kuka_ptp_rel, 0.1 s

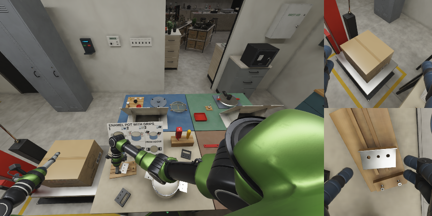R joints -26 27 55 35 -101 63, 508 61 958, 0 -1 -100, 81 -58 1, 74, tips 0 -46 145, 12 45 147, -12 45 146. L joints 31 -1 129 53 -84 68, 561 367 1265, 82 22 -53, 25 -97 0, 126, tips 0 75 145, 12 -74 147, -12 -74 147. Torso joints 839. Base. Camera 104 -39 1848, 61 -35 -71, -50 -87 0

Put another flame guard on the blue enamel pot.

R: PTP_REL {A1 -0.01, A2 0.63, A3 -3.02, A4 -0.19, A5 2.33, A6 -1.29}
R: GRIP(74.4)
